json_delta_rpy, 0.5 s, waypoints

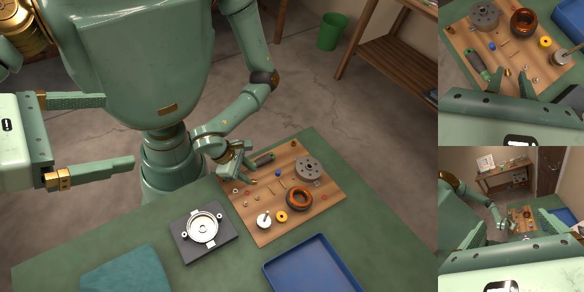R 415 -146 535, -3 91 -41, 100 2 -3, 110. L 368 158 75, 39 51 -77, 68 -72 -13, 34. Base. Camera 683 -125 820, -50 27 -82, 48 88 0

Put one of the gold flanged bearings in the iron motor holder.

{"right": {"position": {"x": 0.4, "y": 0.4, "z": 0.3}}, "left": {"position": {"x": -9.0, "y": -12.9, "z": -5.0}, "rotation": {"roll": 2.3, "pitch": -12.4, "yaw": 18.5}}, "base": {"forward": 0.3, "left": 0.1, "turn_left": 0.0}}
